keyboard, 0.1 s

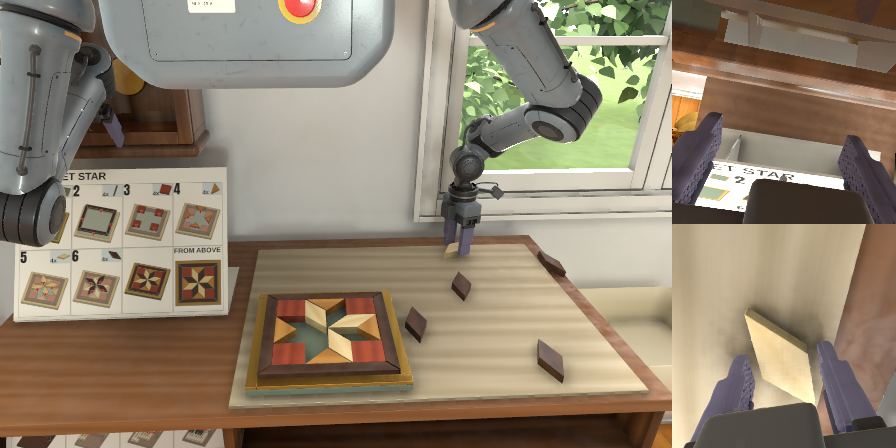R 297 565 1088, -1 100 0, -36 0 93, 52. L -496 272 990, -3 83 56, 100 0 5, 94. Base. Camera 595, 0 42 91, 100 0 0

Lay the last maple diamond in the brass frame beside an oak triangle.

R> x23
